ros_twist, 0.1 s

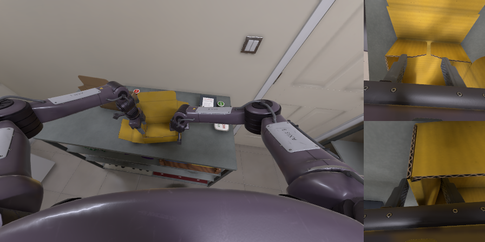R 549 7 31, 47 -1 -88, -7 100 -5, 57. L 518 227 84, -2 -14 -99, 100 6 -2, 60. Base. Head -1 55. Camera 128 0 709, 57 -1 -82, -1 -100 0

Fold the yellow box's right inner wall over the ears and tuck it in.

right_twist: {linear: {x: 0.006, y: 0.006, z: -0.002}, angular: {x: 0.00, y: 0.00, z: 0.00}}
right_gripper: {position: 0.017}
left_twist: {linear: {x: 0.000, y: 0.000, z: 0.000}, angular: {x: 0.00, y: 0.00, z: 0.00}}
left_gripper: {position: 0.060}
cmd_vel: {linear: {x: 0.000, y: 0.000}, angular: {z: 0.00}}
head: {pan: 0.00, tilt: 0.00}
